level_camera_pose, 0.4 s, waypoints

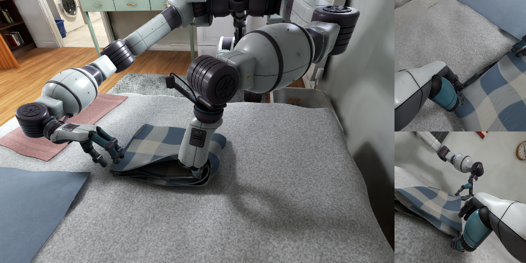R -306 495 487, 51 83 -22, 80 -56 -24, 66, tips 22 14 153, 30 101 154, 6 102 155. L -27 448 431, 3 86 50, 29 -49 82, 1, tips 22 -46 152, 30 -66 154, 6 -68 153. Camera 544, -3 63 77, 100 5 0
R423624372551583478580444476066t500500500i500500500m500500500 L493612358503586550529451582001t500500500i500500500m500500500

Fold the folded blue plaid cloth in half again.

R423624372551583478580444476067i500499500 L491618358509588546525453585000t501486495i499509496m500503499
